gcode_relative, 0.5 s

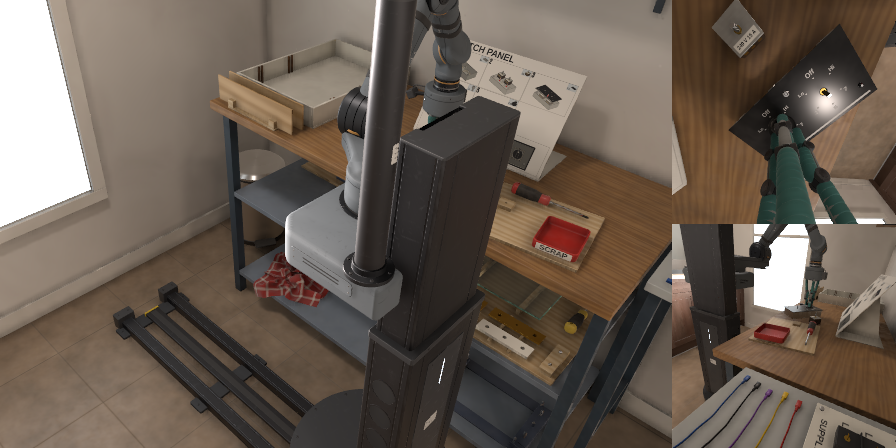R 207 -433 929, 0 0 -100, -79 61 -1, 20. Base. Camera -528 802 1745, 52 -60 -60, -73 -68 5

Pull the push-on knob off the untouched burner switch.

G91 G1 X0.6 Y0.1 Z59.8 A0.0 B0.0 C0.0 S0.1
